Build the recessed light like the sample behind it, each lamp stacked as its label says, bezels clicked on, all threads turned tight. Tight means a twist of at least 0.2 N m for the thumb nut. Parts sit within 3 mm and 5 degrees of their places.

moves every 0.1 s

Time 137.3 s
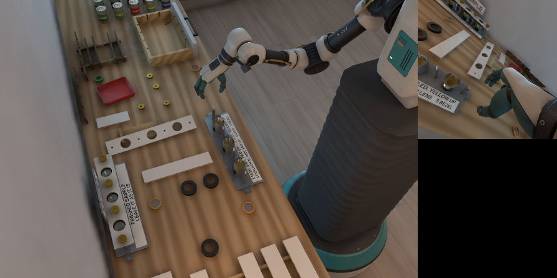C553 R504760505499600500406499466058t515510624i524584625m507584625r490540566l479539560e599742528

R486498555499500501500
R485498556
R485498555
R485498555
R485499555
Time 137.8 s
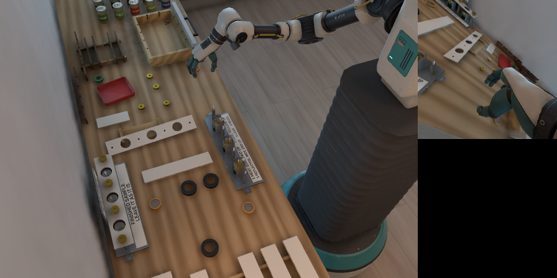C553 R496760533499600499406499466058t515510624i524584625m507584625r490540566l479539560e597729553

R485498555
R485499555
R485504554
R486511551
R490524538
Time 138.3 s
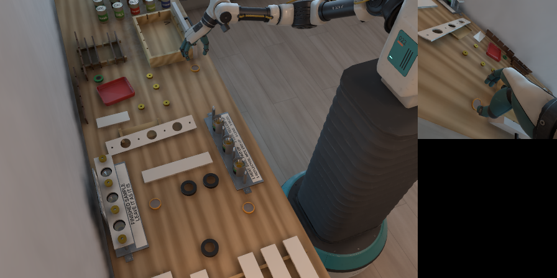C553 R488764560499600499406498466058t515510624i524584625m507584625r490540566l479539560e591718561

R494532524
R498530509
R500520502
R501510499
R502504499
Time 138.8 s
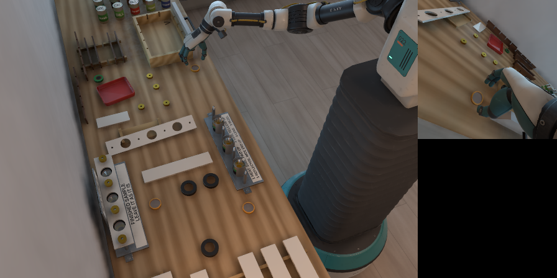C553 R487775564499600499406498466058t515510624i524584625m507584625r490540566l479539560e587719555

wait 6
R501497498
hold
hold
hold
R502509500t500505500i500495500m499495500
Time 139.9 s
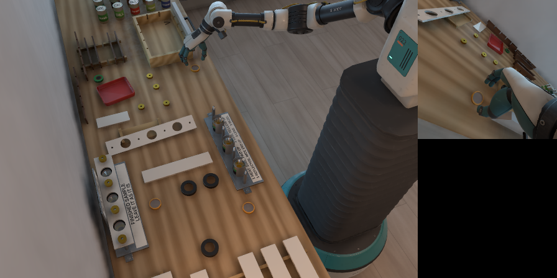C553 R487775564499600499406498466058t515510624i524584625m507584625r490540566l479539560e587719555

R503520500
R503525499i500495500m500495500
R502519499i500499500m500499500
R501513499t501510499i500495500m500495499r500500498l500500498
R501507499t500504499i500498500m500498499r499500500l500499500
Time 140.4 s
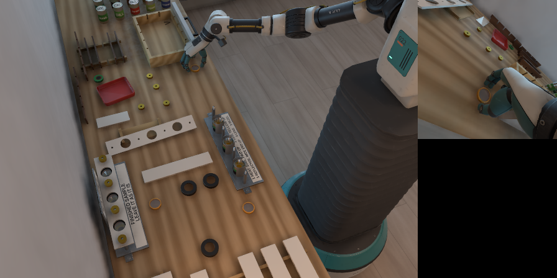C553 R487785564499600499406498466046t515517624i524578625m506578625r490540566l479539559e584720551

R502502499t501513498i499493499m500492498r500500498l500500498
R502502499t500498500i500501500m500501500r500500501l500500501
R501502499500500501500t500497501m500502501
Rt500494501
Rt499495501
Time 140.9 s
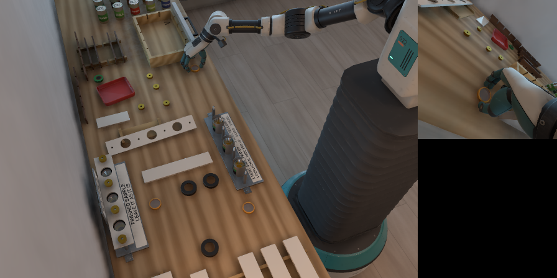C553 R487786564498600499406498466043t516519624i524577625m506576625r490540566l479539560e584720550

R503502499t499503500i500496500m500495500
Rt499504500m500495500
Ri500496500m500495500
Rt500504500i500496500m500495500
Ri500496500m500495500
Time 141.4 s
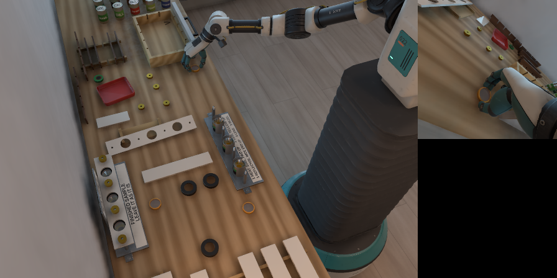C553 R487786564498600500406498466036t516520624i524572625m506571625r490540566l479539560e584720550

Rt499499500i500496500m500501500
Rt500504500i500499500m500499500
Rt500512498i499497499m500495498r500500498l500500498
Rt501520496i499493498m500491497r500500497
Rt501521495i499492498m500491497l501500497
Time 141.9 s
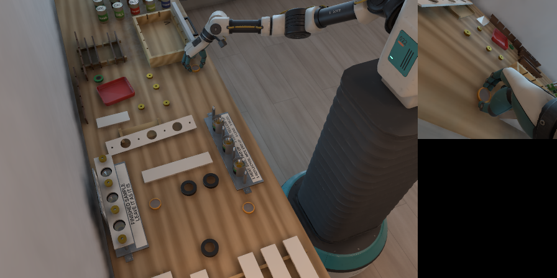C553 R487786564498600500406498466033t516521624i523570625m506569625r490540564l479539558e584720550

R502497498t501521495i499491498m500491497r500500497
R501489498r500500497l501501497
R501474499
R501457500r500500497l500500498
R504447494l500500498
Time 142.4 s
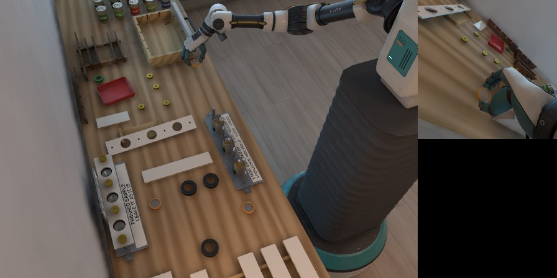C553 R487778564498600500406498466033t516521624i524570625m507569625r490540560l479540555e587720555

R507444484r500501497l500500498
R511456469
R514473455l500501498
R516488445
R517495440r499501499
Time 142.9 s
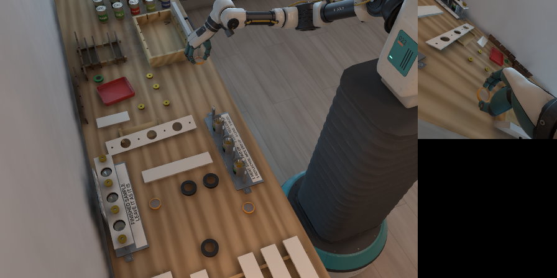C553 R493760545498600500406498466033t516522624i524570625m506569625r490541557l478541552e595721561

R518498440
R518499441
R517499440r500502499l500501499
R517499440
R517499440
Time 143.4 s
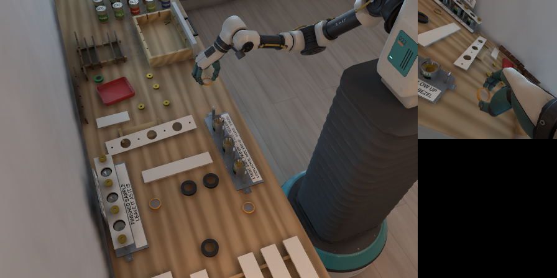C553 R501760516498600499406498466033t516522624i524570625m507569625r490543556l478542551e598735545

R517498441
R517498441
R518498441
R517502445
R515508451
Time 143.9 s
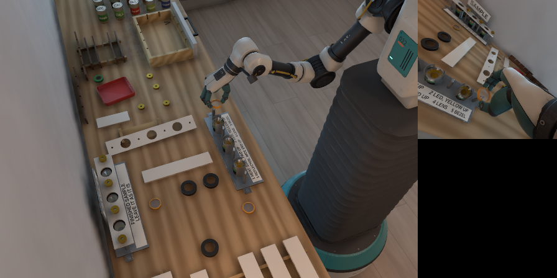C553 R509761488498600499406498466033t516522624i524570625m507569625r490543556l478542550e602745514

R511514464
R506516480
R503513493
R501505499
hold
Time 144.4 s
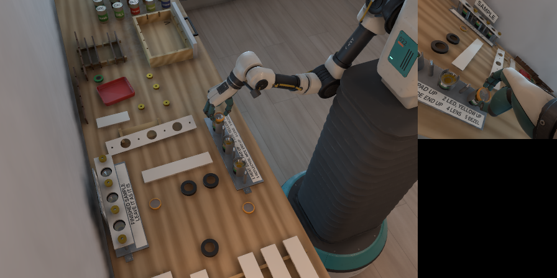C553 R511767480498600499406498466033t516522624i524570625m507569625r490543556l478542550e607747503

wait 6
R501499500
hold
R501499500
R501499500
hold
hold
hold
R500502499
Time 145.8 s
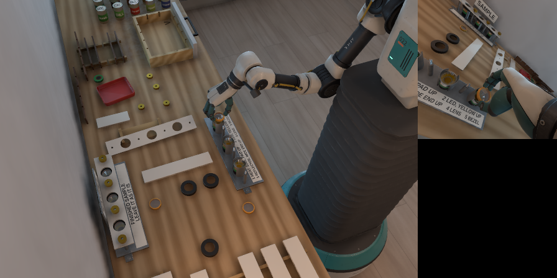C553 R511767481498600499406498466033t516522624i524570625m507569625r490543556l478542550e607747503

R500505500
R500508500
R501508500
R501508499
R501507499
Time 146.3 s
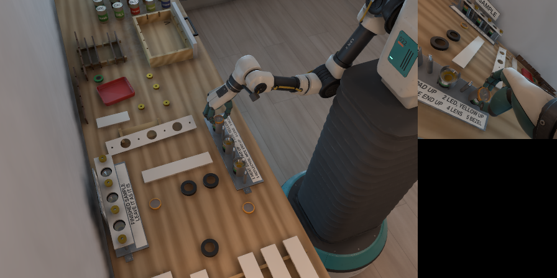C553 R511772481498600499406498466033t516522624i524570625m507569625r490543556l478542550e608747504

R501504499
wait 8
Rt500510498i500495499m500495499
Rt500499500i500499500m500499500
Rt500498500i500502500m500502500
Rt500496500i500504500m500504500
Rt500490500i500511500m500513500r500499502l500499501
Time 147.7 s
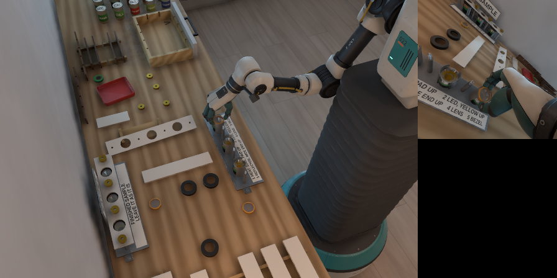C553 R511772481498600499406498466036t516519624i524571625m507571625r490543556l478542550e608747504

Rt500489500i500512500m500513500r500497504l501498505
Rt500493500i500508500m500509500r500499505l500499504
Rt500498500r500499503l501498504
Rr500500502l500499504
Rr500500502l501499504
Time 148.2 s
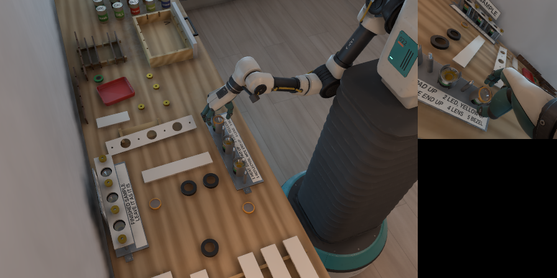C553 R511773481498600499406498466058t515510624i524583625m507584625r490541561l478539556e609747504

R501495500r500500502
R501489500r500500502
R500480499r500500502l500500501
R500471499r500500502
R501471499r500500502
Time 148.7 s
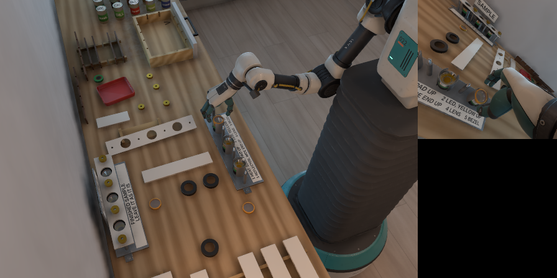C553 R510766481498600499406498466058t515510624i524583625m507584625r490541564l478539559e607747503

R502477500
R501486500r500499501
R501493500
hold
hold
B500500501
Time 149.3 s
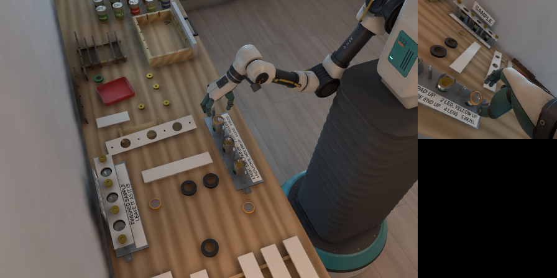C553 R510760481498600499406498466058t515510624i524583625m507584625r490540566l478539559e604746503

B504503508
B512509521
B521515536
B528521550
B534526561
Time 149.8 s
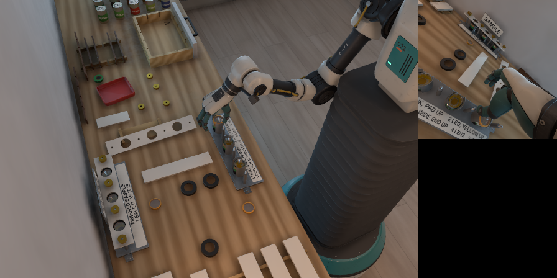C553 R506760460498600499410497457058t515510624i524583625m507584625r490540566l478539559e597746490

B539531570
B541533575
B541534577
R502498500 B540533575
B538531571
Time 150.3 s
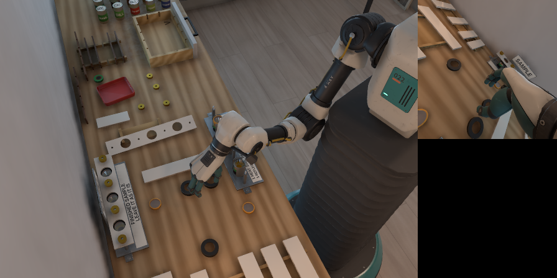C553 R501760397498600499424498435058t515510624i524583625m507584625r490540566l478539559e581746450

B533526561
B528521550
B520515536
B512509521
hold
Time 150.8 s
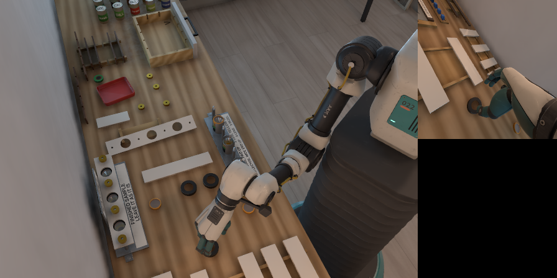C553 R507760358498600499436498423058t515510624i524583625m507584625r490540566l478539559e577746425

hold
hold
hold
hold
hold
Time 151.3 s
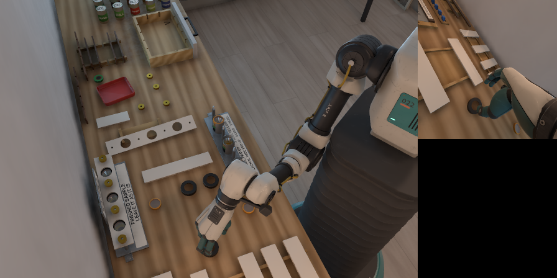C553 R507760359498600498436498423058t515510624i524583625m507584625r490540566l478539559e577746425

hold
hold
hold
R495498506500499500500
R488498512
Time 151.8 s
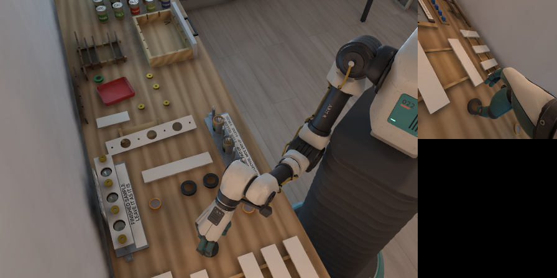C553 R506760359499600498436498423058t515510624i524583625m507584625r490540566l478539559e576746425

R476498522500498500500
R467499531500497500500
R460498537500495500500
R459498540500495500500
R458497539499495500500
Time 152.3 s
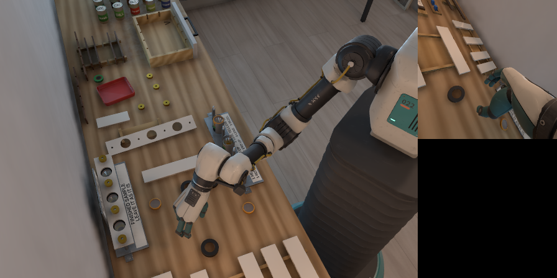C553 R489760374499600499441498419058t515510624i524583625m507584625r490540566l478539559e558741445

R458498539500496500500
R457497540500496501500
R457498540500496501500
R458503539499495500500
R461511536500496500500
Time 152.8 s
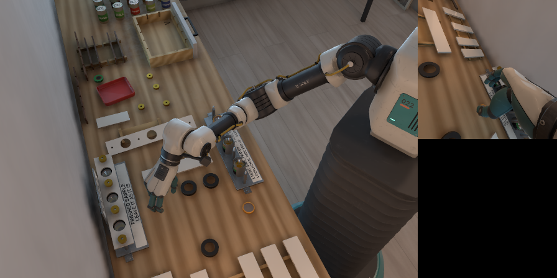C553 R468761394499600498448498415058t515510624i524583625m507584625r490540566l478539559e543727462

R469523529500497501500
R481533519500498501500
R492530508
R498521502
R501510500
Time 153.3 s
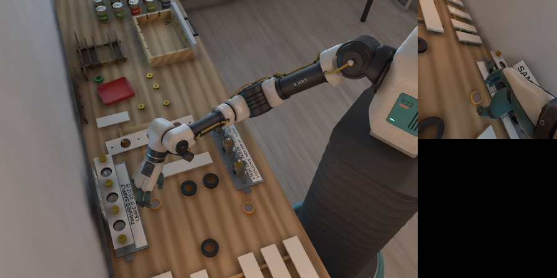C553 R458773402499600498450498413058t515510624i524583625m507584625r490540566l478539559e541725460

R502504500
hold
hold
hold
R502510499t500506500i500495500m500495500
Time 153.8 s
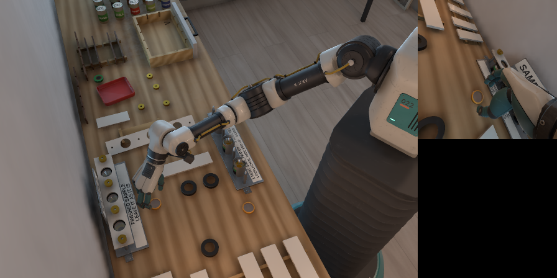C553 R458775402499600498450498413058t515510624i524583625m507584625r490540566l478539559e541725460

R502521499
R502524499i500495500m500495500
R500518499t500503500i500499500m500499500
R501512500t500509499i499496500m500496499r500500498l501500499
R501508500t500503500i500498500m500498500r499500500l501500500
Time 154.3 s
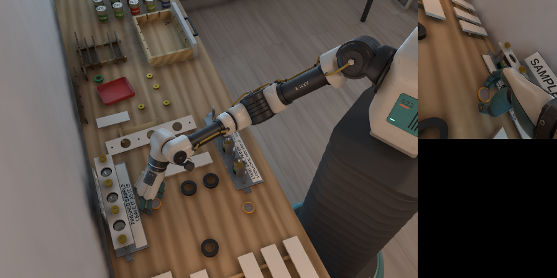C553 R458786402499600498450498413042t516519624i523576625m507577625r490540565l479539559e542727455

R502503500t500510499i499494500m500494499r500500498l500500498
Rt499497500i500502500m500501500r500500501l500500501
Ri500502500
Rt499494501
hold
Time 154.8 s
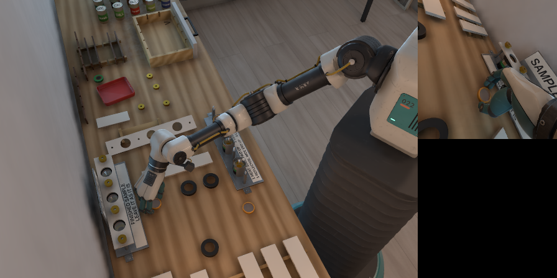C553 R458786402499600498450498413043t515518624i523577625m507577625r490540566l479539560e542727455

Rt499503501i500496500m500496500
hold
Rt500505500i500495500m500496500
Rt500505500i500496500m500496500
Ri500496500m500496501
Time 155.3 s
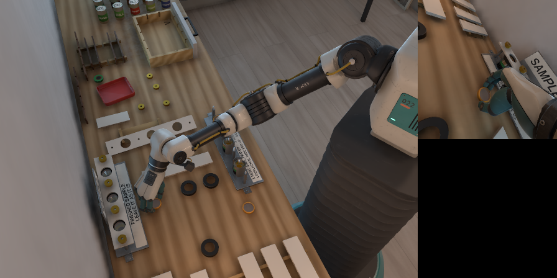C553 R458785402499600498450498413036t516520625i524572625m507572625r490540566l479539560e542727455

Rt499500500i500501500m500496500
Rt500504499i500499500m500499500
Rt500513497i500495499m500497498r500500498l500500498
Rt501521495i499491498m499493497r500500497l501500497
Rt501522495i499491498m499492497
R502498499i499491498r500500497l501501497
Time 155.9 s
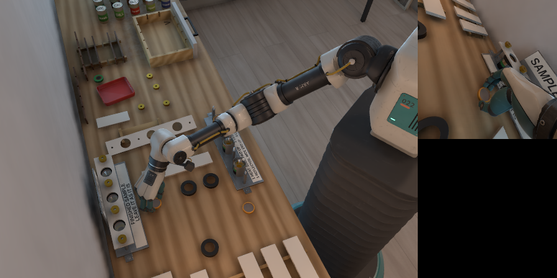C553 R458786402499600499450498413033t516522624i524570625m506570625r490540563l479539557e542727455

R502490499m500492498r500500497
R501476499i499490498l500500498
R501460500m500491497r500500497l500500498
R504450503500501500500
R510446508500504500500r500501497l500501498
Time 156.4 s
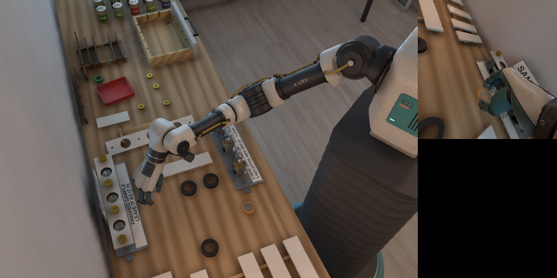C553 R458770403499600498449498414032t516523624i524571625m506571625r490540559l479540554e541725461

R519454517500507500500
R527470524500511500500
R529485524500511499500r500501499l500501498
R523494517499508499500
R514497509
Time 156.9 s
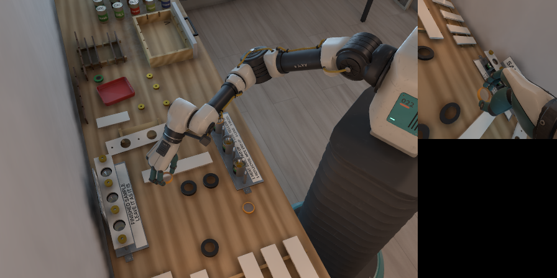C553 R469760412498600498437497422032t516523624i524571625m506570625r490541557l478541551e542713487

R506499503500502500500r499501499
hold
R501499499
hold
B500501499
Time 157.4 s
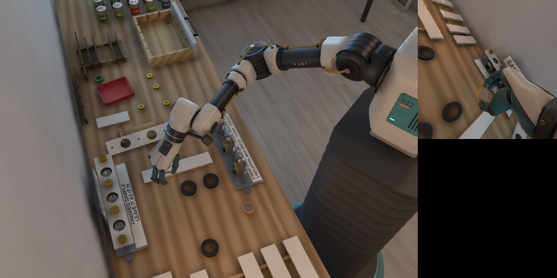C553 R470760413498600498436498423032t516523624i524571625m506570625r490542556l478541551e543710490

B500505492
B500514479
B500525464
B501535450
B501542440
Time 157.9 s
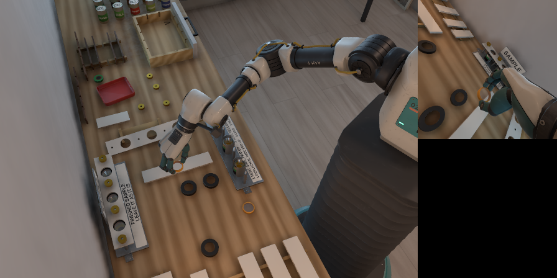C553 R479760425498600499428498431032t516523624i524571625m506570625r490542556l478541551e556711492

B502548430
B502551425
B503553422
B503551426
B503548431
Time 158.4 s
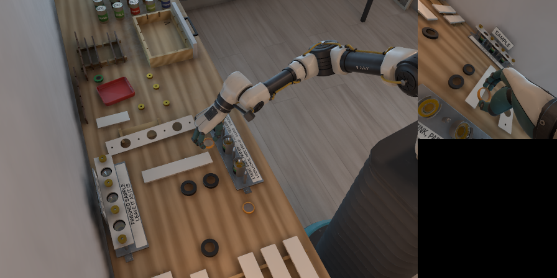C553 R504760448498600499412498453032t516523624i524571625m506570625r490542556l478541551e596710492

B502542439
B501534450
B500525463
B500514478
hold
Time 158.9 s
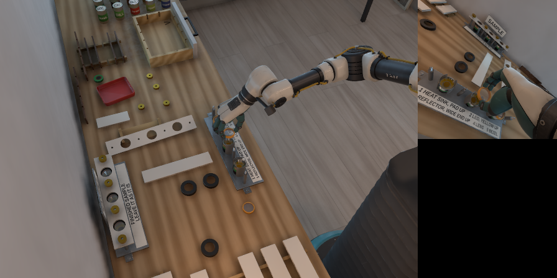C553 R519760456498600500406498465032t516523624i524571625m506570625r490542556l478541551e620710487

hold
hold
hold
hold
hold
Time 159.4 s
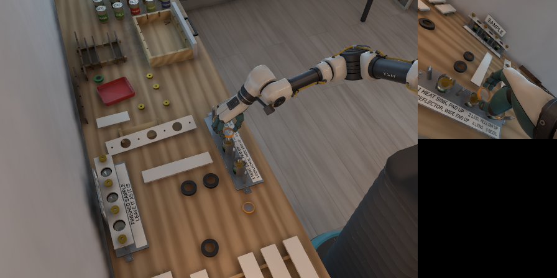C553 R519760457498600500406498465032t516523624i524571625m506570625r490542556l478541551e620711487

hold
hold
hold
hold
hold
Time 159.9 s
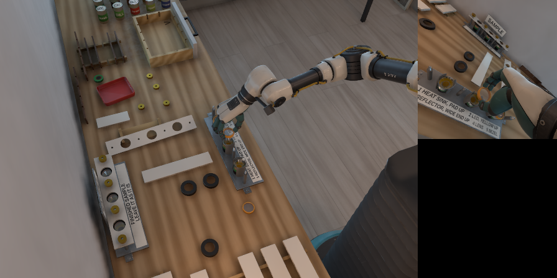C553 R519760457498600499406498465032t516523624i524571625m506570625r490542556l478541551e620711487

R502505500
R503512500
R503516501
R501514500
R500508499
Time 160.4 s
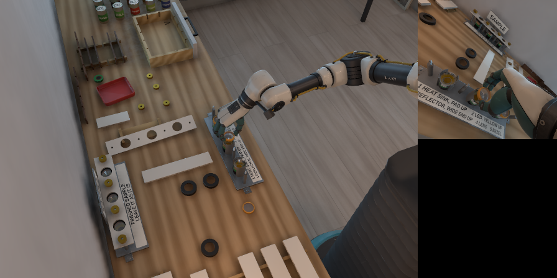C553 R519766457498600499406498465032t516523624i524571625m506570625r490542556l478541551e621714485

hold
hold
Ri498489497m501491497r500501499
hold
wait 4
R501502499
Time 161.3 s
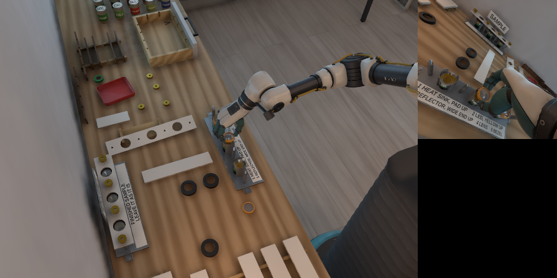C553 R519767457498600499406498465032t515523624i523570625m507570625r490543556l478541551e621716484

R501506499500501500500
R501509499
R501508499
R500508499
R500507499
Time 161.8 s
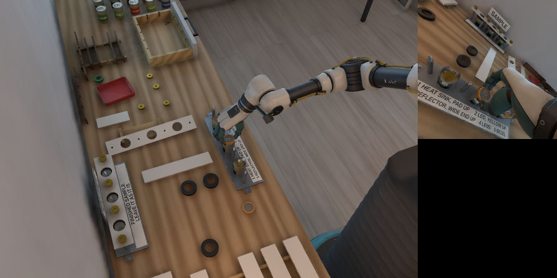C553 R519771457498600499406498466032t515523624i523570625m507570625r490543556l478541551e622719482

R501505499
R501500499
hold
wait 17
Rt502515497i499492498m499493498
Rt501505499i500497499m500498499
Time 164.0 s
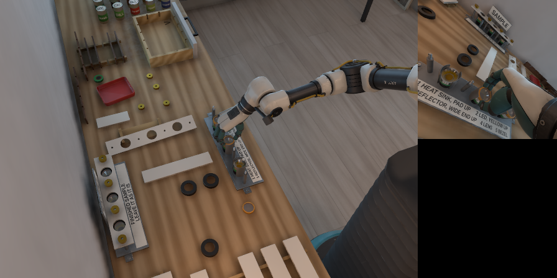C553 R519772457498600499406498466033t515523624i523570625m507570625r490543556l478541551e622720481

Rt500499500i500501500m500501500
Rt500497500i500503500m501503500
Rt500495500i500505500m500505500
Rt500488500i500513500m500513500r500498504l500500503
Rt500490500i500510500m499510500r500499504l500499503
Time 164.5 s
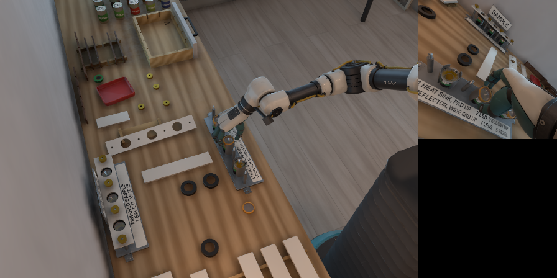C553 R520772457498600499406498466051t515514624i524580625m507580625r490542558l478541552e622720481

Rt500494500r500498507l501498506
Ri500501500l500499503
Rr500500504l501498503
R500497499r500500502l501499503
R501490498r500500502
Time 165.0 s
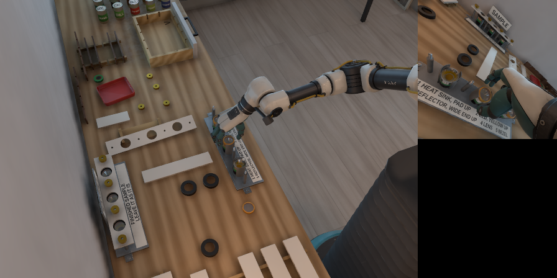C553 R519772457498600499406498466058t515510624i524583625m506584625r490541564l479538558e622720481

R501480495500499500500r500500502
R504470484500498500500r500500502
R508467471500497500500l500501501
R513475456500497500500
R515487445500496500500
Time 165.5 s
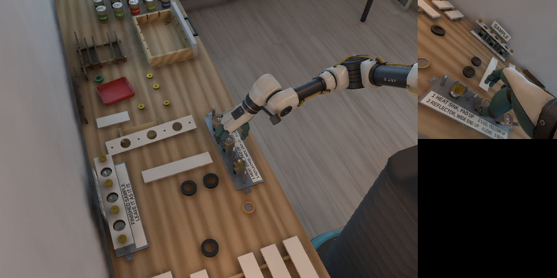C553 R523760445498600499407498462058t515510624i524583625m506584625r490541566l479539560e621717483

R516496439500495500500
R515498438500494500500
R515499439500495500500
R515500439500495499500
R515503441500495499500
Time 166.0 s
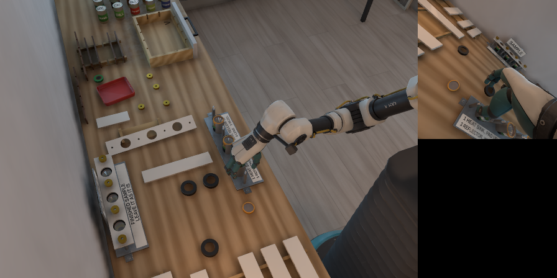C553 R530760415498600499411498455058t515510624i524583625m506584625r490541566l479539560e622740455

R515510443500495500500
R512523455500496500500
R509534469500497500500
R505532486
R503523495
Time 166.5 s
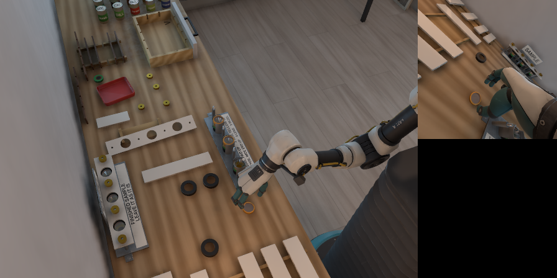C553 R535773398498600499413498450058t515510624i524583625m506584625r490541566l479539560e629749429

R501512499
R500504499
hold
R501499499
hold
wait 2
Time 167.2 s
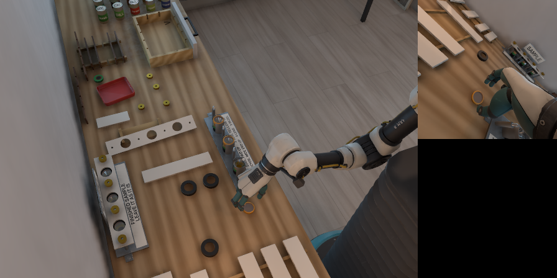C553 R535775398498600499413498450058t515510624i524583625m506584625r490541566l479539560e630750429

R500510499t500505500i500495500m500496500
R500521499
R501525500t499505500i500495500m500496500
R501520500t500501500i500499500m500500501
R501514499t500506500i500497500m500498500r500500499l500500499
